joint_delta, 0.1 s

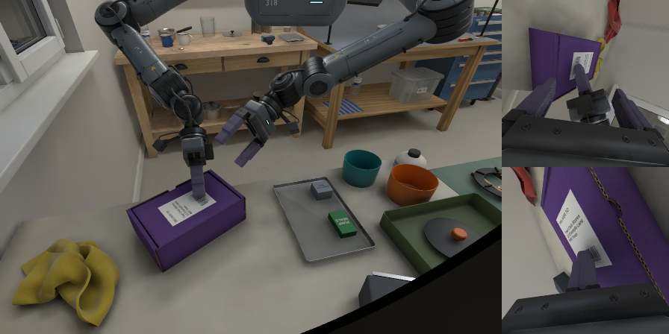R joints 55 55 -90 102 -9 -35 -4, 579 -222 91, 72 20 -67, -64 -18 -75, 0. L joints 79 13 -117 100 1 -43 7, 509 -148 167, 62 -60 -50, 36 -35 87, 94. Torso joints 698. Camera 1052 -50 533, -79 -8 -60, -9 100 -1

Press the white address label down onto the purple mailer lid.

R495497497495509502495500 L500500499501501500500500
